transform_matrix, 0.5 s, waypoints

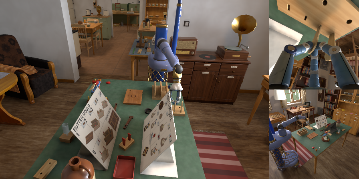R 791 92 102, 50 -1 -87, 1 100 0, 0, tips 0 -11 147, 5 4 146, -6 4 146. Base. Camera 1863 -127 801, -87 -7 -49, -9 100 1
matrix: -0.866 0.008 0.500 0.791 0.006 1.000 -0.006 0.092 -0.500 -0.002 -0.866 0.102; gripper: 0.000; thumb: 0.000 -0.011 0.147; index: 0.005 0.004 0.146; middle: -0.006 0.004 0.146
base: 0.000 0.000 0.000

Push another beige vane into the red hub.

matrix: -0.886 -0.052 0.461 0.782 -0.121 0.985 -0.121 0.083 -0.448 -0.162 -0.879 0.191; gripper: 0.001; thumb: 0.000 0.002 0.140; index: -0.009 -0.006 0.135; middle: 0.009 -0.005 0.135
